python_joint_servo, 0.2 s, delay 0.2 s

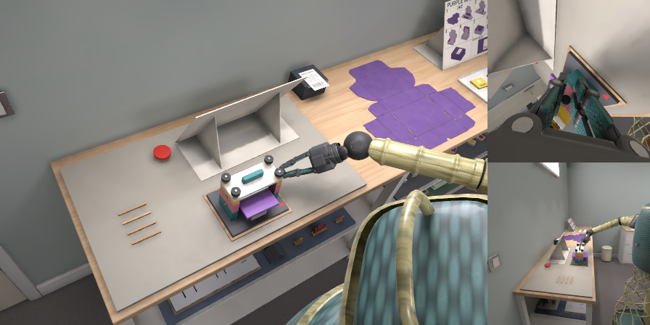R joints 116 103 46 123 -63 -33 82, 566 -437 108, 52 63 -58, -80 13 -59, 17. Torso joints 724. Base. Camera 130 248 1097, 43 -46 -78, -65 -76 10
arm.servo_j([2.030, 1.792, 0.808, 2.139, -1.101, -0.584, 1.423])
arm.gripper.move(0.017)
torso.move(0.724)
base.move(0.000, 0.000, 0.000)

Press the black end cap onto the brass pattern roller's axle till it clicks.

arm.servo_j([2.029, 1.788, 0.799, 2.136, -1.098, -0.575, 1.416])
arm.gripper.move(0.008)
